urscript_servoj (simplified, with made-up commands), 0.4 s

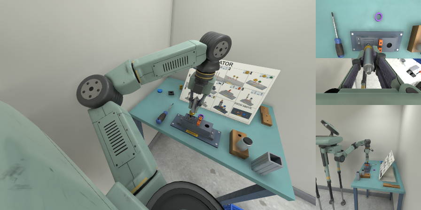R joints -75 108 65 113 63 104 -46, 610 93 155, 0 0 -100, 1 -100 0, 18. Torso joints 600. Base. Camera 226 45 486, 62 40 -68, 54 -84 0
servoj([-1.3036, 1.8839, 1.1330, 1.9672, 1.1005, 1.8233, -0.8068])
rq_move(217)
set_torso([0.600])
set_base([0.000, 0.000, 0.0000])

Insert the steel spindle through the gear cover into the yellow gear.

servoj([-1.3047, 1.8747, 1.1448, 1.9773, 1.1119, 1.8141, -0.8081])
rq_move(255)
set_base([0.000, 0.000, 0.0001])
